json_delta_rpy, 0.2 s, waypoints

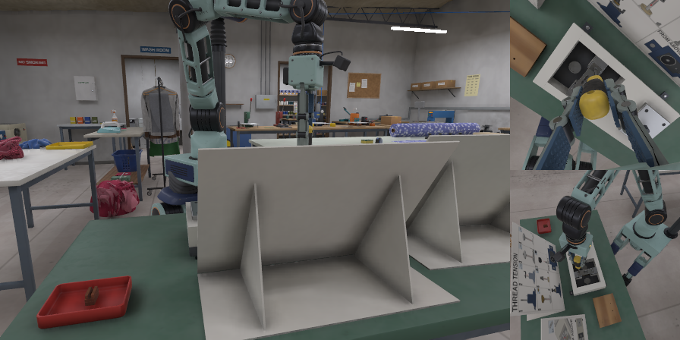R 520 -75 243, 0 0 -100, 42 -91 0, 30. Base. Camera 960 -654 318, -71 68 -20, 69 72 0

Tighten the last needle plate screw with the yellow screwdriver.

{"arm": {"position": {"x": -0.2, "y": -2.1, "z": -3.0}, "rotation": {"roll": -0.3, "pitch": 0.2, "yaw": -30.5}, "grip": 0.01}, "base": {"forward": -0.1, "left": 0.0, "turn_left": 0.0}}
